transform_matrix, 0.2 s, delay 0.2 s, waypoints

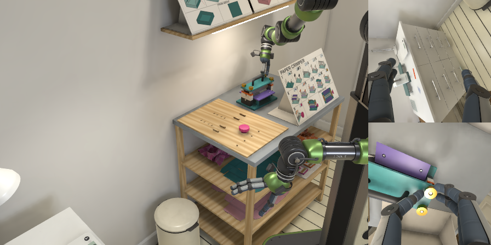R 66 -793 137, -2 -3 -100, -49 -87 4, 21, tips 0 -20 145, 12 18 147, -12 19 146. L 416 191 139, 76 -7 -65, -64 6 -76, 126, tips 0 75 145, 12 -74 147, -12 -74 147. Base. Camera 677 1037 996, -6 -85 -52, -99 10 -6
right matrix: 0.870 -0.493 -0.019 0.066 -0.494 -0.869 -0.032 -0.793 -0.001 0.038 -0.999 0.137; gripper: 0.021; thumb: 0.000 -0.020 0.145; index: 0.012 0.018 0.147; middle: -0.012 0.019 0.146
left matrix: -0.088 -0.643 0.761 0.416 -0.996 0.058 -0.066 0.191 -0.002 -0.764 -0.645 0.139; gripper: 0.126; thumb: 0.000 0.075 0.145; index: 0.012 -0.074 0.147; middle: -0.012 -0.074 0.147
base: 0.000 0.000 0.000

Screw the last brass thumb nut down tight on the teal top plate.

right matrix: 0.123 -0.992 -0.041 0.066 -0.992 -0.123 -0.008 -0.793 0.002 0.041 -0.999 0.136; gripper: 0.001; thumb: 0.000 -0.006 0.140; index: 0.012 0.007 0.143; middle: -0.012 0.009 0.143
left matrix: -0.088 -0.646 0.758 0.416 -0.996 0.055 -0.068 0.191 0.002 -0.761 -0.648 0.139
